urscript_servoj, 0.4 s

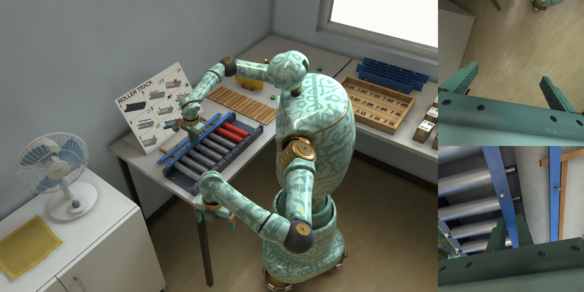R joints 109 15 -102 84 -113 97 -21, 540 -43 890, 0 0 -100, 86 -51 0, 19. L joints 127 95 -101 123 -130 127 -121, 362 443 967, 1 -1 -100, -97 25 -1, 110. Torso joints 237. Base. Camera 196 1128 1998, 14 -71 -69, -99 -14 -5
servoj([1.8953, 0.2608, -1.7768, 1.4642, -1.9637, 1.6891, -0.3672]) # right
rq_move(211) # right
servoj([2.2160, 1.6587, -1.7602, 2.1501, -2.2603, 2.2237, -2.1100]) # left
rq_move(0) # left
set_torso([0.237])
set_base([0.000, 0.000, 0.0000])

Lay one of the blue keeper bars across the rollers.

servoj([1.8840, 0.2603, -1.7892, 1.4039, -1.9589, 1.6801, -0.4222]) # right
rq_move(255) # right
set_base([0.000, 0.000, -0.0004])
